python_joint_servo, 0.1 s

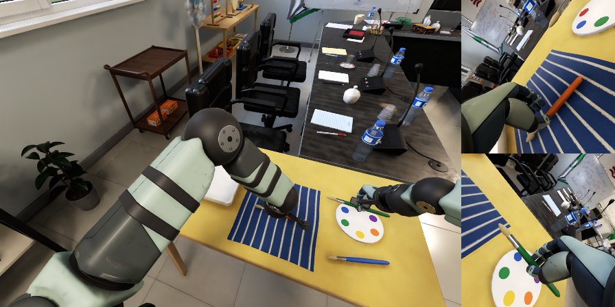R joints 118 34 39 97 35 11 -31, 583 -226 98, -4 0 -100, 100 2 -4, 10, tips 13 30 104, 17 53 105, 3 52 105, -11 52 103. L joints 114 -10 36 97 39 18 13, 518 4 37, 0 1 -100, -100 4 1, 18, tips 13 -24 105, 18 -55 105, 3 -55 105, -11 -56 102. Torso joints 708. Base. Camera 131 27 664, 65 26 -71, 37 -93 0
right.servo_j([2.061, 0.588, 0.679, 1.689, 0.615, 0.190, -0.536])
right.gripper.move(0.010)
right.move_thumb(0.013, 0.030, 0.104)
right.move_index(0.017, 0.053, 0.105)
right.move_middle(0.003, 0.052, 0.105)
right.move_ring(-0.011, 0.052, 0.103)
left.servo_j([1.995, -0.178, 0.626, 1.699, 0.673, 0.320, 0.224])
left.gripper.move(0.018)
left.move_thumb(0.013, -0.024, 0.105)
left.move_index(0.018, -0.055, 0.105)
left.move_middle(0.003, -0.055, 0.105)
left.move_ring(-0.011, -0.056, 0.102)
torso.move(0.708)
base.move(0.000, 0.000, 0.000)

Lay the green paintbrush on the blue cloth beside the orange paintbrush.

right.servo_j([2.010, 0.447, 0.753, 1.633, 0.708, 0.128, -0.421])
right.gripper.move(0.000)
right.move_thumb(0.013, 0.042, 0.099)
right.move_index(0.017, 0.045, 0.103)
right.move_middle(0.003, 0.048, 0.104)
right.move_ring(-0.011, 0.050, 0.102)
left.servo_j([2.068, -0.135, 0.641, 1.758, 0.657, 0.301, 0.200])
left.gripper.move(0.025)
left.move_thumb(0.013, -0.019, 0.105)
left.move_index(0.018, -0.060, 0.105)
left.move_middle(0.003, -0.060, 0.105)
left.move_ring(-0.011, -0.060, 0.102)
torso.move(0.707)
